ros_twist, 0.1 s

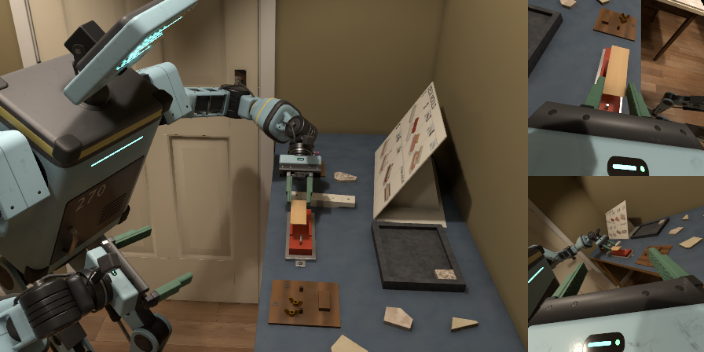R 455 -221 1088, 27 96 -7, 90 -28 -34, 110. L 480 299 933, 33 -75 -57, -92 -40 0, 39. Base. Camera 965 -818 1662, -41 78 -48, 88 47 0

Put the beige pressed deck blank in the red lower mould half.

right_twist: {linear: {x: 0.000, y: 0.000, z: 0.000}, angular: {x: 0.00, y: 0.00, z: 0.00}}
right_gripper: {position: 0.110}
left_twist: {linear: {x: 0.011, y: 0.000, z: -0.100}, angular: {x: 0.00, y: 0.00, z: 0.00}}
left_gripper: {position: 0.036}
cmd_vel: {linear: {x: 0.000, y: 0.000}, angular: {z: 0.00}}
